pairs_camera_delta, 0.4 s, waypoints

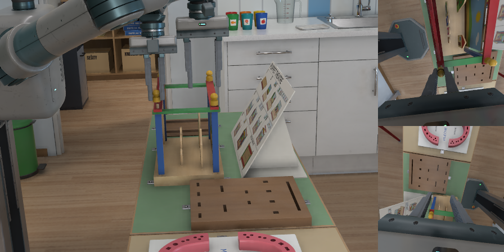R 39 -112 1472, 4 95 31, -100 5 0, 60. L -91 -84 1610, 4 98 18, 100 -5 0, 21. Base. Camera 660, -4 -95 -31

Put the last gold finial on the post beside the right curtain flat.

R: position x=+0 y=+0 z=+0 rotation rx=-0.1 ry=+0.0 rz=+0.0 | L: position x=+1 y=-1 z=+2 grip=-20 | base forward=+0 left=+0 turn_left=+0.0
